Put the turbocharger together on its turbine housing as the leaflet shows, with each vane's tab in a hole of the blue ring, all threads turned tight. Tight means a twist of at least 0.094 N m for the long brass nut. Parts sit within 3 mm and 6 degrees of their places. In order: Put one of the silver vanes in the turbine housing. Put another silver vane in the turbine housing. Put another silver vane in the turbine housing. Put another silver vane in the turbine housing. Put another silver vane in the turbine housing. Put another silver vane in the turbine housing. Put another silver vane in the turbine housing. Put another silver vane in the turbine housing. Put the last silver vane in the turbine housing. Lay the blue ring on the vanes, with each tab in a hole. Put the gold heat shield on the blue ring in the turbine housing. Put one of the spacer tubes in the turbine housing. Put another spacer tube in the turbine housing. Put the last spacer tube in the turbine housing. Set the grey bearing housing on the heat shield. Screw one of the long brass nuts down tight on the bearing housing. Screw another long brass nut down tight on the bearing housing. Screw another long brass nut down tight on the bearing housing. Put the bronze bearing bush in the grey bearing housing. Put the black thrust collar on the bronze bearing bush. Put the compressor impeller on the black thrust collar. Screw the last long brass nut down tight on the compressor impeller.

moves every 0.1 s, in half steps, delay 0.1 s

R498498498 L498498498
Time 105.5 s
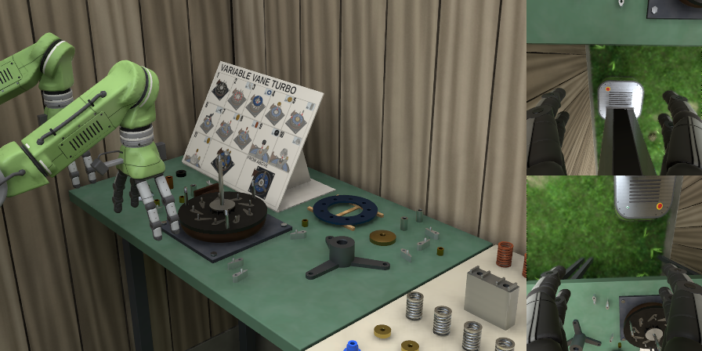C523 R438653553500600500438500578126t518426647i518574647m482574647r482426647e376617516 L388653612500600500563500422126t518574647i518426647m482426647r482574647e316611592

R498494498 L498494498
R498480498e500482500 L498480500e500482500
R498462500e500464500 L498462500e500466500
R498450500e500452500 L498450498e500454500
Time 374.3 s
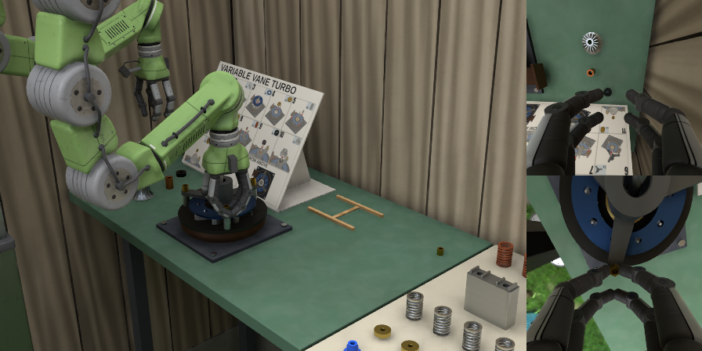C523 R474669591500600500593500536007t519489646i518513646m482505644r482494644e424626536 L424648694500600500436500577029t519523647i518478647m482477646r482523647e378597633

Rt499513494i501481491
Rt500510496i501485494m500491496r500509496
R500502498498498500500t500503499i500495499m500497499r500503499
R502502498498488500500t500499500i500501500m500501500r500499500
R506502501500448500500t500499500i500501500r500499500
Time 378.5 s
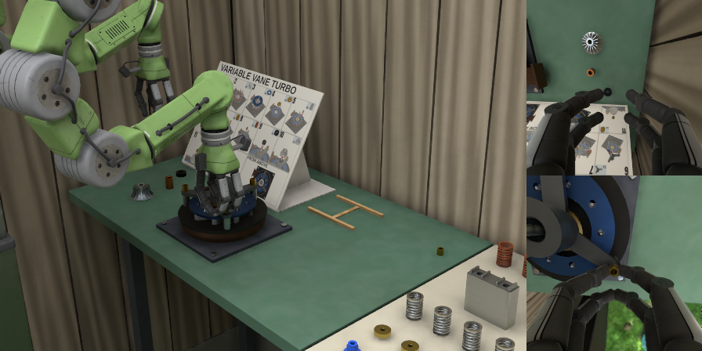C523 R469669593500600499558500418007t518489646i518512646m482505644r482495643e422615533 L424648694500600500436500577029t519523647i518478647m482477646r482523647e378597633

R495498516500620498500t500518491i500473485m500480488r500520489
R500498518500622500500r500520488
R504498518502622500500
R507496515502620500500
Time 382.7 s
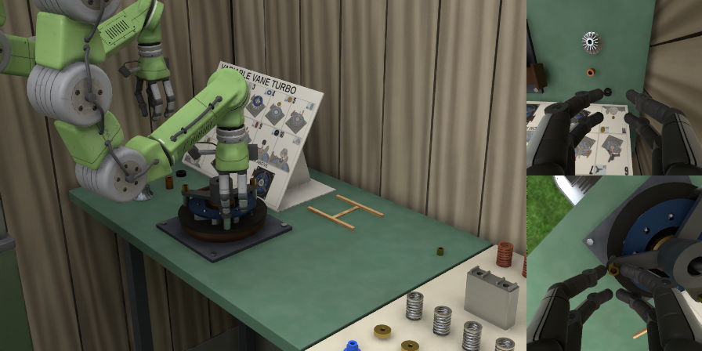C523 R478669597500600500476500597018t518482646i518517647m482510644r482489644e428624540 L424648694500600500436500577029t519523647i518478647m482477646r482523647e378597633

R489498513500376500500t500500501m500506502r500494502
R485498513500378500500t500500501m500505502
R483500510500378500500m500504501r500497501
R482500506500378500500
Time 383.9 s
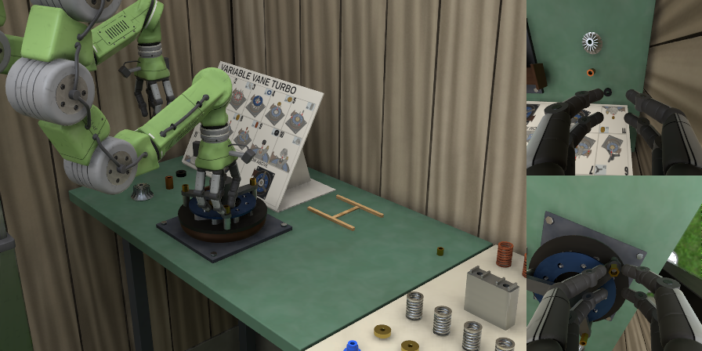C523 R469669597500600500474500403020t518482647i518518647m482518646r482482646e424618536 L424648694500600500436500577029t519523647i518478647m482477646r482523647e378597633

R500500480500378500500
R502500480500378500500
R506498481500376500500
R509498485500384500500
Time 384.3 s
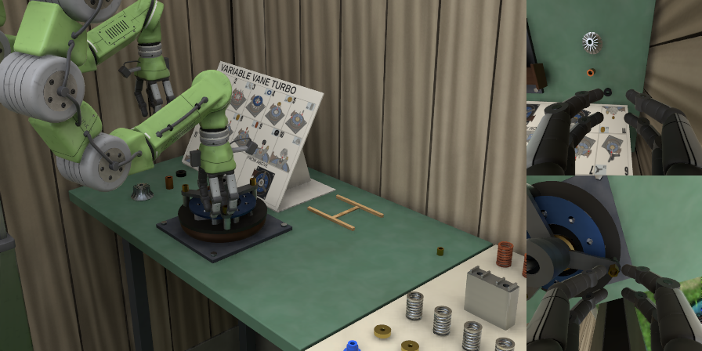C523 R470669593500600500558500418020t518482647i518518647m482518646r482482646e422615533 L424648694500600500436500577029t519523647i518478647m482477646r482523647e378597633

R507498491500426500500
hold
R500500498500496500500
hold
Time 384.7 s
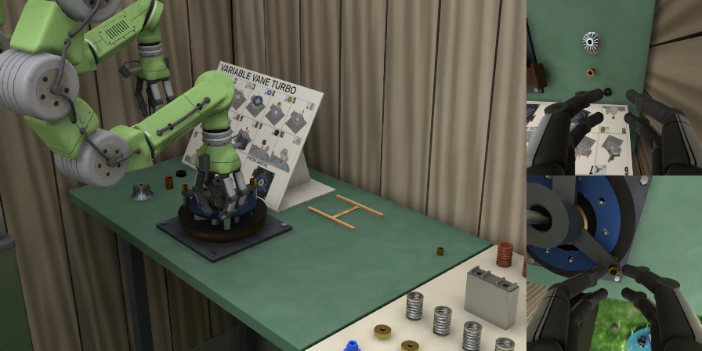C523 R471669592500600500581500442020t518482647i518518647m482518646r482482646e422614533 L424648694500600500436500577029t519523647i518478647m482477646r482523647e378597633

hold
Rt500503500i500497500m500498500r500502500
R498498498500502500500t500505500i500495500m500495500r500505500
R498498498500504500500t500505500i500495500
R498498498500506500500t500505500i500494500m500495500r500505500
R498500498500510500500t500502499i500498499m500499499r500501499
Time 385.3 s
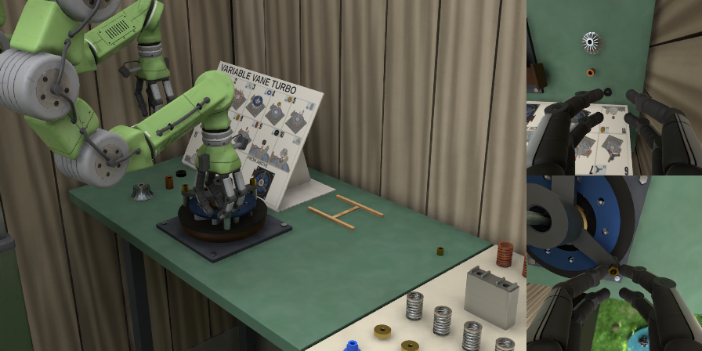C523 R470669592500600499580500440011t518486647i518513647m482513647r482487646e422614533 L424648694500600500436500577029t519523647i518478647m482477646r482523647e378597633

R498500500502520500500t500512494i500484492m500485493r500515493
R494500504502558500500t500522488i500471483m500472484r500527484
R491498511500596500500t500526485i500465478m500469480r500531480
R491498515500616500500t500526485i500465478m500472482r500528482
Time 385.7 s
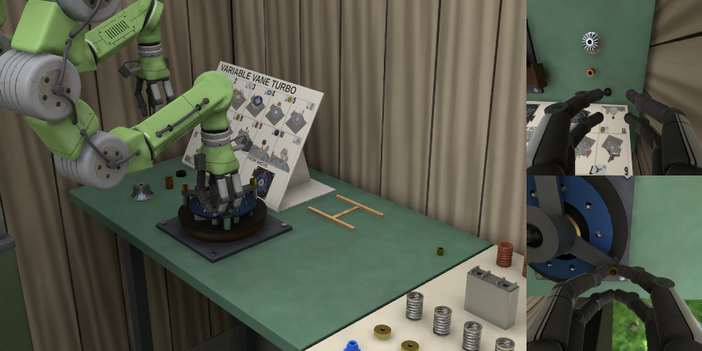C523 R469669594500600500551500414007t518488646i518511645m482505643r482495642e422615533 L424648694500600500436500577029t519523647i518478647m482477646r482523647e378597633

R495498516500622500500t500527485i500464477m500472482r500528482
R499498516500622500500t500527485i500463476m500471481r500529481
R503498516500622500500
R507498515500622500500
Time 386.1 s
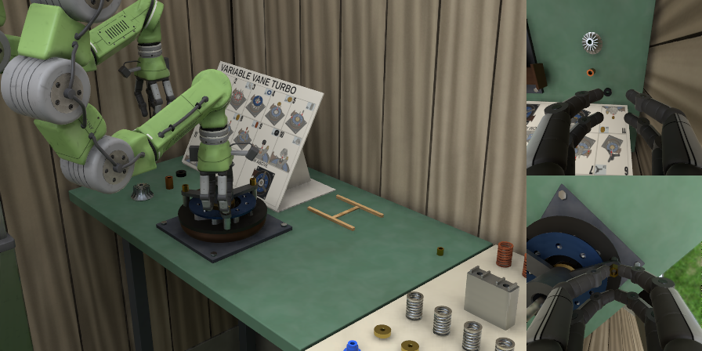C523 R469669597499600500467500405006t518489646i518511645m482505643r482495642e424618536 L424648694500600500436500577029t519523647i518478647m482477646r482523647e378597633

R511498513500622498500
R513498511500622498500t500526485i500464477m500472482r500528482
R515498507502620500500
R518496502502620500500t500525486i500465478m500473483r500527483
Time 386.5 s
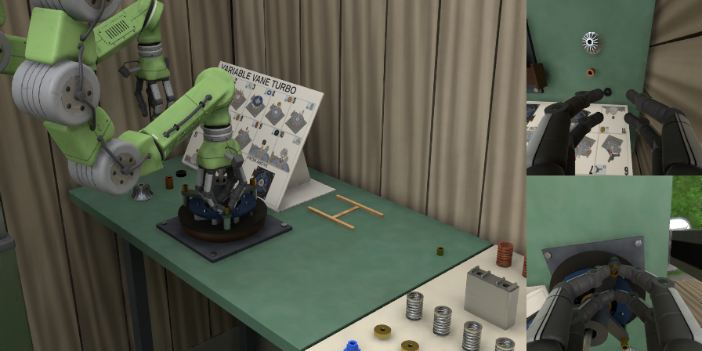C523 R472669600500600500407500464006t518489646i518511646m482505643r482495643e426621539 L424648694500600500436500577029t519523647i518478647m482477646r482523647e378597633

R518498500500622500500
R518498496500622500500
R517498492500622500500
R515498489500620500500
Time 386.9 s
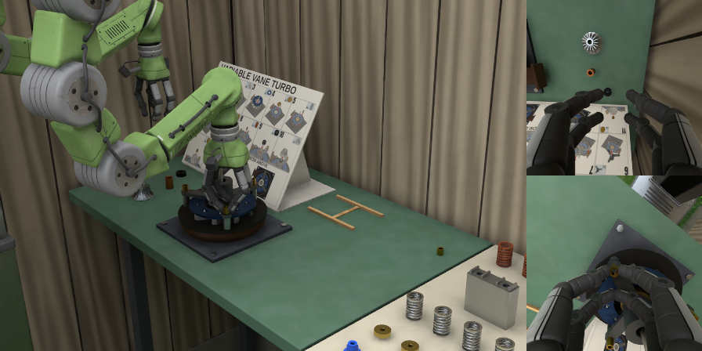C523 R475669600500600501412500548007t518489646i518511646m482505643r482495643e428622540 L424648694500600500436500577029t519523647i518478647m482477646r482523647e378597633

R513498485500620500500t500524487i500466479m500474484r500526484
R511498483500620500500
R506498481500622500500
R502498480500622500500
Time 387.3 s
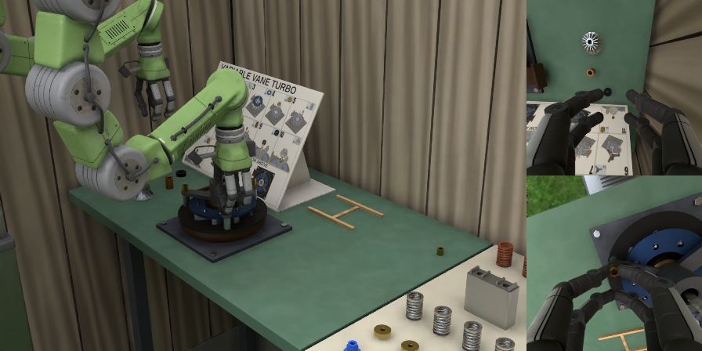C523 R477669597500600500480500598007t518489646i518511646m482505643r482495643e428624540 L424648694500600500436500577029t519523647i518478647m482477646r482523647e378597633

R500498480500622500500
R496498480500620500500
R492498483500620500500
R489498485500620500500t500523487i500467480m500475484r500525484
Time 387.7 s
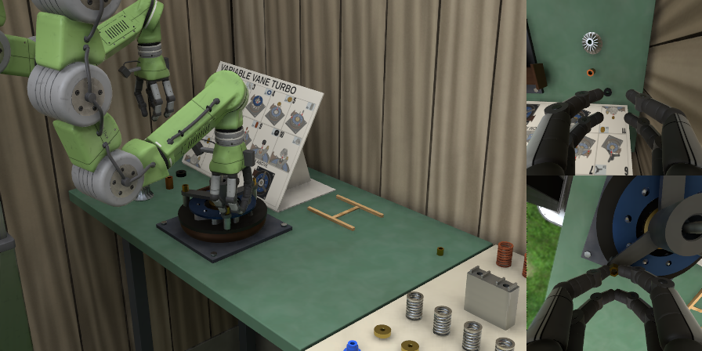C523 R477669593501600500562500579007t518489646i518511646m482505643r482495643e426625538 L424648694500600500436500577029t519523647i518478647m482477646r482523647e378597633

R487498487500614500500
R491498491500574500500
R496498496500530500500
R500498498
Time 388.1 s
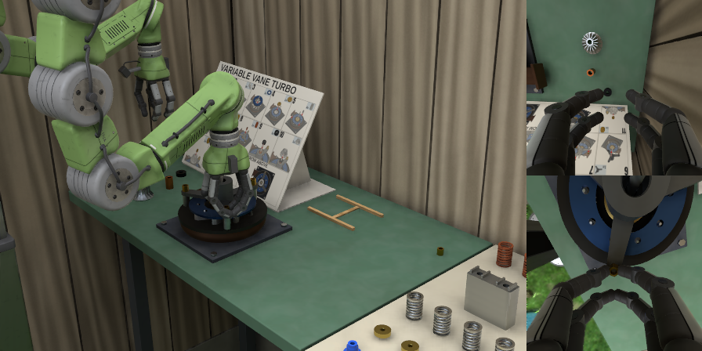C523 R475669592500600499594500535007t518489646i518511646m482505643r482495643e425626536 L424648694500600500436500577029t519523647i518478647m482477646r482523647e378597633

hold
Rt500518491i500474486m500480489r500519489
R502498498502496500500t500506498i500491497m500493497r500507497
R502498498502486500500t500499500i500501500m500501500r500499500
R506498501500448500500t500499500
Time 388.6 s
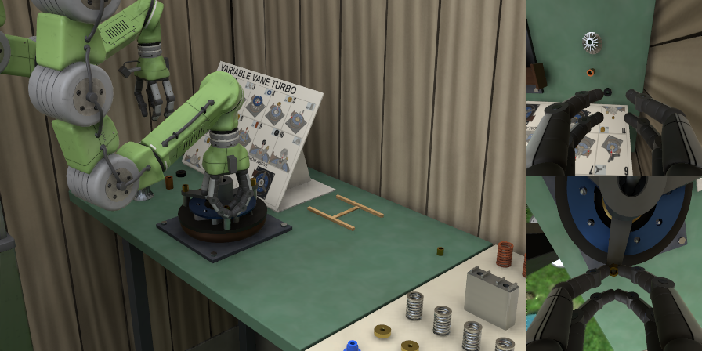C523 R475669592500600500593500536008t518487646i518511646m482506643r482494643e425626536 L424648694500600500436500577029t519523647i518478647m482477646r482523647e378597633

R510498505500408500500t500499500i500502500m500501500r500499500
R511498511500388500500t500498500i500502500m500502500r500498500
R509500513500386500500t500498500i500503500m500502500r500498500
R505500514500386500500t500498499
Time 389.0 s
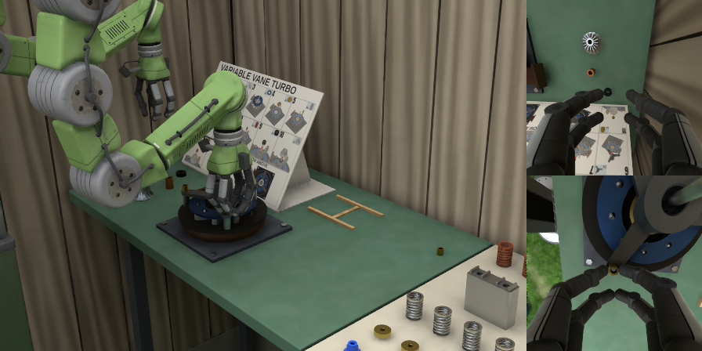C523 R477669593500600500554500584014t519484647i518515646m482508644r482492644e427625539 L424648694500600500436500577029t519523647i518478647m482477646r482523647e378597633

R501500514500384500500t500499499m500502500r500498500
R497498516500384498500i500501500m500505502r500495502
R495498516500386498500t500499500i500501500m500507502r500493502
R491500513500386500500t500499501i500501500m500506502r500494502
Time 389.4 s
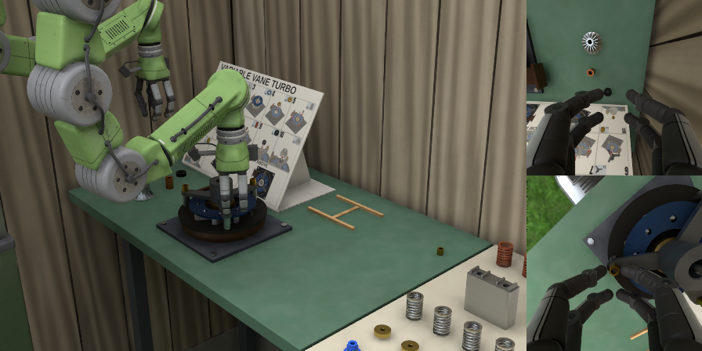C523 R478669597501600500475500597017t518483646i518516646m482512645r482489644e428624540 L424648694500600500436500577029t519523647i518478647m482477646r482523647e378597633

R489500511500384500500i500501500m500504501r500495501
R487498511500384500500m500503501r500497501
R485498507500386500500
R482500504500386500500
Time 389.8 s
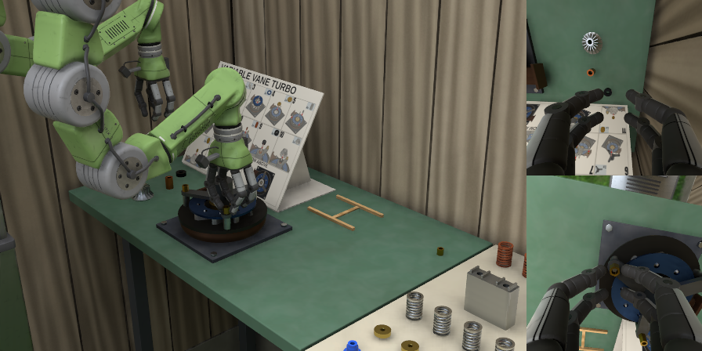C523 R475669600500600500412500547019t519482647i518517646m482517646r482483646e428622541 L424648694500600500436500577029t519523647i518478647m482477646r482523647e378597633

R482498502500386500500
R480498496500386500500
R481498494500386500500
R483500489500384500500
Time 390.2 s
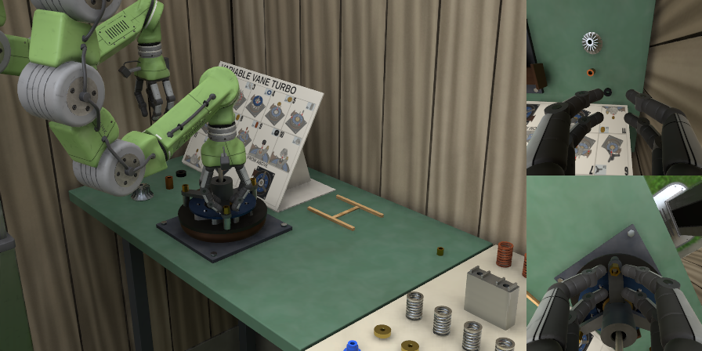C523 R472669600500600500405500467019t519482647i518517646m482517646r482483646e426620539 L424648694500600500436500577029t519523647i518478647m482477646r482523647e378597633

R487500487500384500500
R489500485500386500500
R490500483500386500500
R494500482500386500500
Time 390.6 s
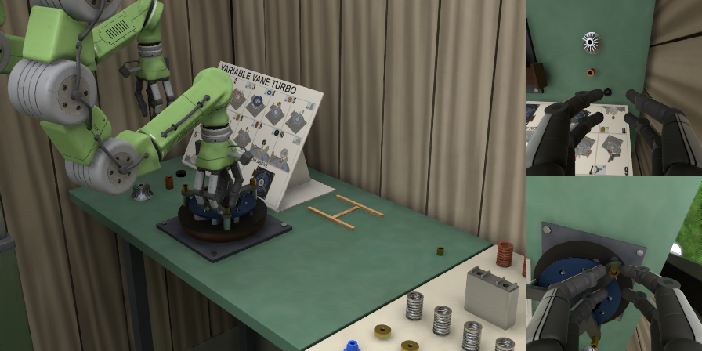C523 R469669598500600500460500408019t519482647i518517646m482517646r482483646e424618536 L424648694500600500436500577029t519523647i518478647m482477646r482523647e378597633

R498498480500386500500
R502498482500384500500
R504498482500384500500
R509500485500384500500
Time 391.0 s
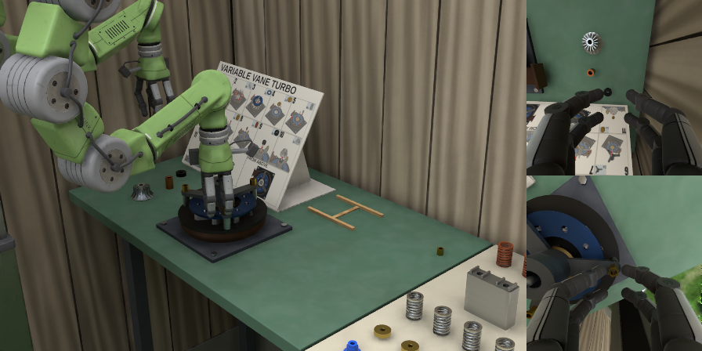C523 R469669594500600500540500408019t519482647i518517646m482517646r482483646e422616534 L424648694500600500436500577029t519523647i518478647m482477646r482523647e378597633

R509500485500394500500
R507500491500432500500
R502498496502472500500
hold
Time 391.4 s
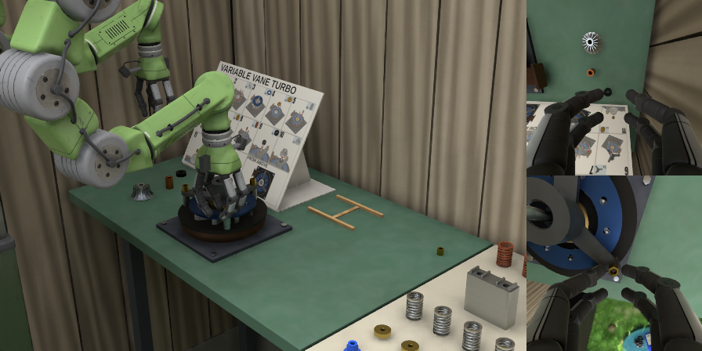C523 R471669592500600500585500448019t519482647i518517646m482517646r482483646e422614533 L424648694500600500436500577029t519523647i518478647m482477646r482523647e378597633

hold
hold
hold
R500500498500502500500t500505500i500496500m500496500r500504500
hold
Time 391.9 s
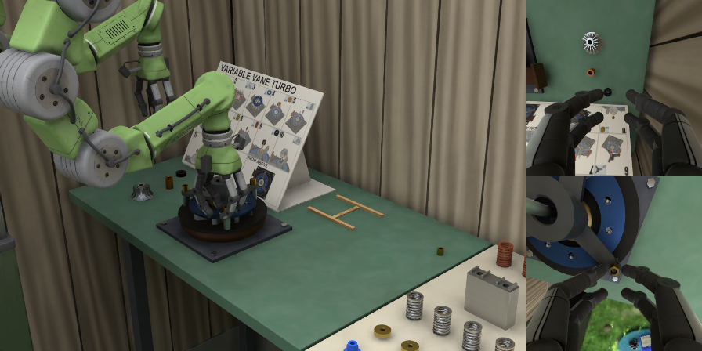C523 R471669592500600500586500448018t519483647i518517646m482517646r482483646e422614533 L424648694500600500436500577029t519523647i518478647m482477646r482523647e378597633

R498498498500504500500t500505500i500496500m500495500r500504500
R498498500500506500500t500501500i500496500m500495500r500504500
R498500500500510500500t500504499i500496499m500496499r500503499
R496500500500520500500t500515493i500481491m500482491r500518491
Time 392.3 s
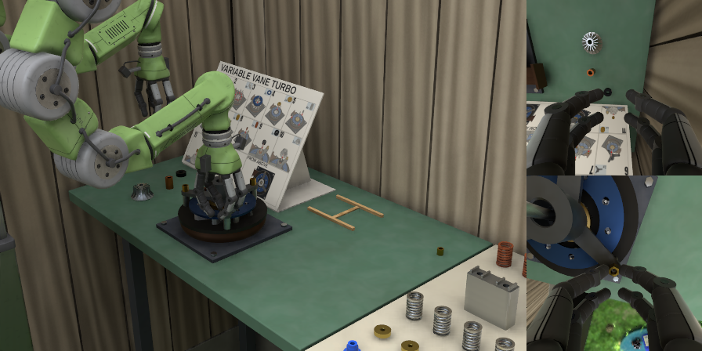C523 R471669592500600500583500445011t519487647i518513647m482511646r482488646e422614533 L424648694500600500436500577029t519523647i518478647m482477646r482523647e378597633

R492500505500556500500t500524486i500468481m500470481r500530481
R491498509500592500500t500525485i500466478m500471481r500529481
R491498513500612500500t500524486i500467480m500474484r500526484
R493498515500616500500t500525486i500465478m500473483r500527483
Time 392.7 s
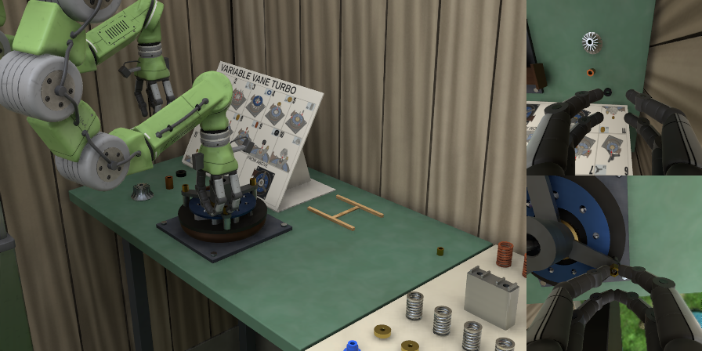C523 R469669594500600500541500409007t518489646i518512645m482505643r482495642e422616534 L424648694500600500436500577029t519523647i518478647m482477646r482523647e378597633

R497496514500618500500t500526486i500464478m500472482r500528483
R501498516500618500500
R503498516502618498500
R507498513500616498500t500524486i500466479m500474483r500527483
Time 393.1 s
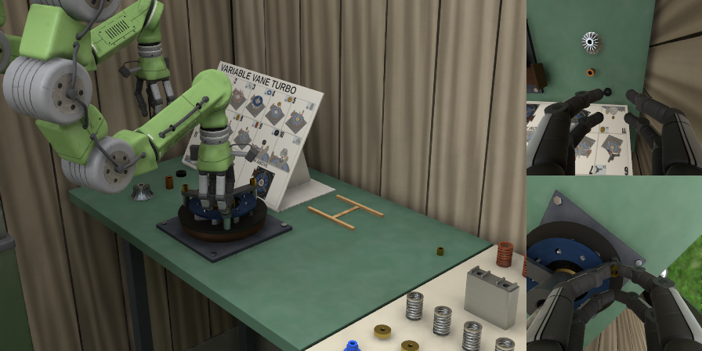C523 R469669598500600500459500409006t518489646i518512646m482505643r482495643e424619536 L424648694500600500436500577029t519523647i518478647m482477646r482523647e378597633

R511498511500616500500t500523487i500467480m500475484r500525484
R513498509502616500500t500522488i500468482m500476486r500524486
R515498507502618500500i500469482m500477486r500523486
R516498503500618500500t500521489i500470483r500522487
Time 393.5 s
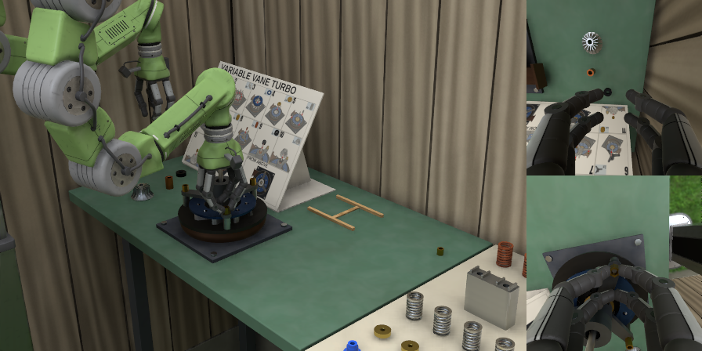C523 R472669600500600501405500469007t518489646i518512646m482505643r482495643e426621539 L424648694500600500436500577029t519523647i518478647m482477646r482523647e378597633

R516498499500616500500m500478487
R516498497500616500500
R515498493500616500500
R513498489500616500500t501520490i500471484m500479488r500521488
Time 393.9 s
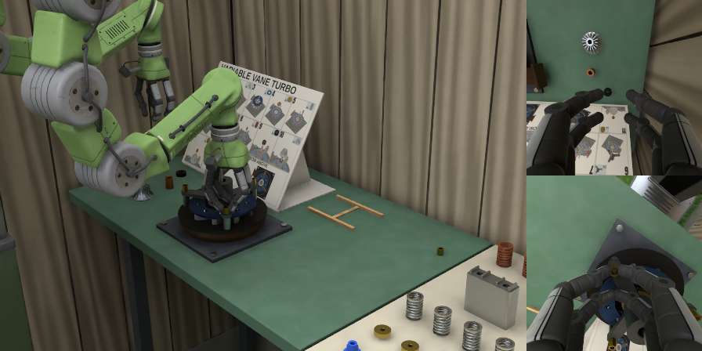C523 R475669600500600500413500550007t518489646i518512646m482505643r482495643e428622541 L424648694500600500436500577029t519523647i518478647m482477646r482523647e378597633

R511498487500616500500
R509498485500610500500
R505498490500570500500t500520490r500520488
R502498496500528500500
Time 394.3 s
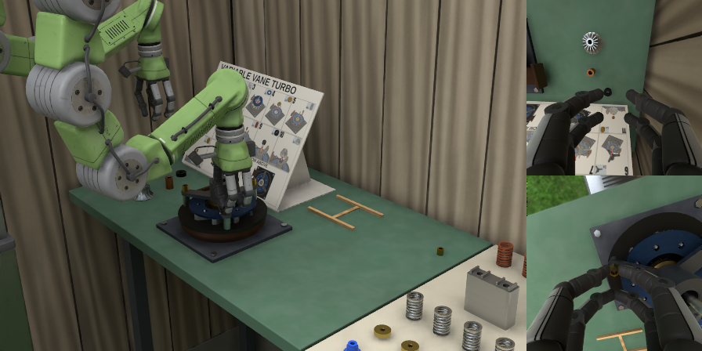C523 R477669597500600500467500594007t519489646i518512646m482505643r482495643e428624540 L424648694500600500436500577029t519523647i518478647m482477646r482523647e378597633

R500498498i500472485m500480489r500520489
hold
Rt500515493i500479490m500485492r500515492
R500498500500496500500t500505498i500492497m500495498r500505498
R498498500500488500500t500499500i500501500m500501500r500499500
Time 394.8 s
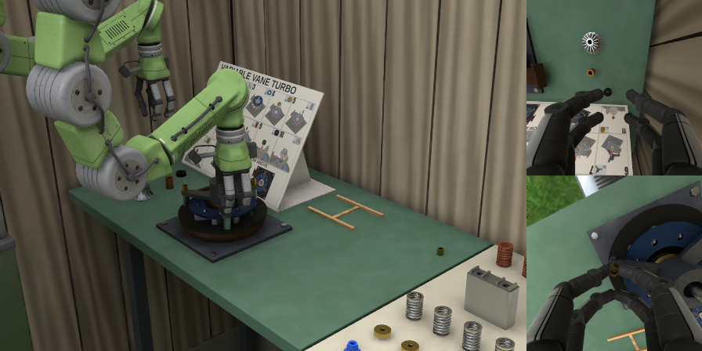C523 R477669597500600500468500595008t519488646i518512646m482506644r482494643e428624540 L424648694500600500436500577029t519523647i518478647m482477646r482523647e378597633

R496498504500456500500t500499500i500501500r500499500
R493500509500422500500t500499500i500501500m500501500r500499500
R489500511500402500500t500498500i500501500m500502500r500498500
R487500509500400500500t500496500i500503500m500503500r500497500
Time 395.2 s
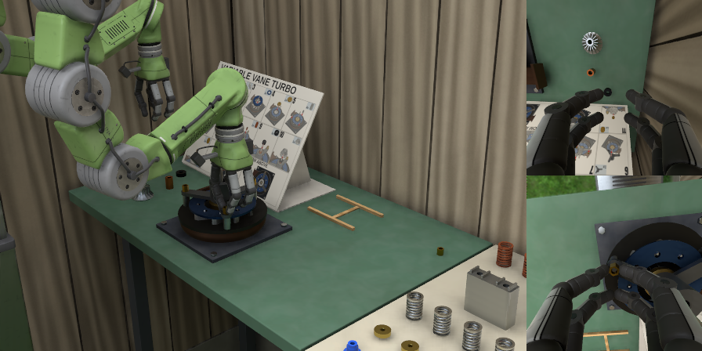C523 R476669599500600500428500570013t519486647i518515647m482508644r482492644e428623541 L424648694500600500436500577029t519523647i518478647m482477646r482523647e378597633

R484498505500400500500t500497499i500503499
R484498503500406500500
R490498501502438500500t500499500i500501500m500505501r500496501
Rm500506502r500494502
